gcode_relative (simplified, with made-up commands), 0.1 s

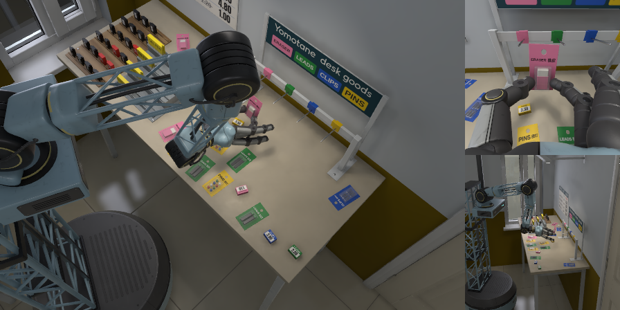R 700 86 974, 92 32 -22, 32 -95 -5, 28, tips 0 -27 175, 30 95 176, 0 25 178, -30 95 176. Base. Camera 303 -620 2087, 23 45 -86, 92 -39 4

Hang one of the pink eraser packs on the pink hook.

G91 G1 X-0.3 Y3.8 Z0.1 A-0.1 B-1.9 C0.4 S13.7
